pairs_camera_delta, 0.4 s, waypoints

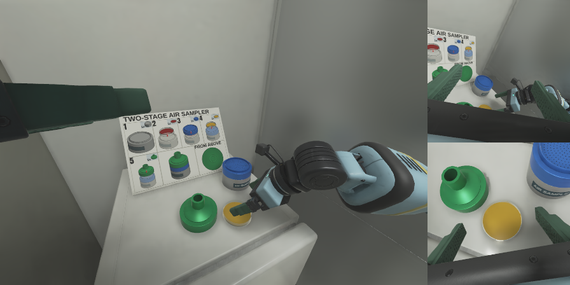R 91 157 409, -50 55 67, 60 -34 72, 110. L -119 -33 149, 48 -30 83, 86 -1 -51, 110. Base. Camera 1247, 0 -91 -41

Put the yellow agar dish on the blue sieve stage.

R: position x=-19 y=+50 z=+37 rotation rx=-0.2 ry=-0.7 rz=-0.4 | base forward=+0 left=+0 turn_left=+0.0
